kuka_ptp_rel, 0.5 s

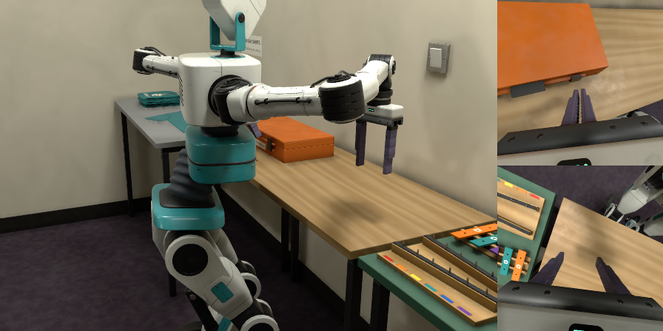R joints 104 57 -93 112 -79 96 28, 416 -257 163, 0 0 -100, -45 89 0, 80. L joints 81 138 -92 142 101 -55 8, 240 406 94, 42 -22 -88, 8 -96 28, 6. Torso joints 299. Base. Camera -155 -1478 576, 18 94 -30, 98 -19 -1

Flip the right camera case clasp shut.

R: PTP_REL {A1 0.25, A2 -0.04, A3 0.15, A4 -0.07, A5 0.25, A6 0.28, A7 0.02}
L: PTP_REL {A1 -2.87, A2 1.37, A3 20.19, A4 -7.39, A5 7.73, A6 -14.60, A7 -1.10}
L: GRIP(75.4)
SET_torso({t1 -2.3})
